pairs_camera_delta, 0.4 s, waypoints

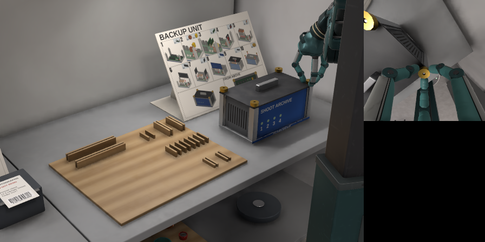R 410 -131 1706, 2 89 46, 83 24 -49, 24, tips 0 -21 152, 17 10 151, -17 10 151. Base. Camera 816, -1 -89 -46

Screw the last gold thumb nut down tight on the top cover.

position x=-1 y=-1 z=+0 rotation rx=-0.7 ry=-37.4 rz=-18.9 grip=-18 thumb thumb_x=+0 thumb_y=+15 thumb_z=-7 index index_x=-18 index_y=-10 index_z=-9 middle middle_x=+18 middle_y=-10 middle_z=-9
